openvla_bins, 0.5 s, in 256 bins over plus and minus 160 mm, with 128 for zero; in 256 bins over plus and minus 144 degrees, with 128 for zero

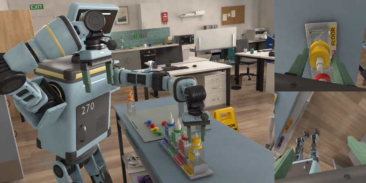R -127 -24 847, 9 96 25, -48 26 -83, 110. L 261 209 1095, 9 96 26, -100 8 3, 47. Base. Camera 1515, -9 -96 -25

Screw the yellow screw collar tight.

128 128 128 128 128 128 255 128 128 129 130 155 136 74 128 128 128
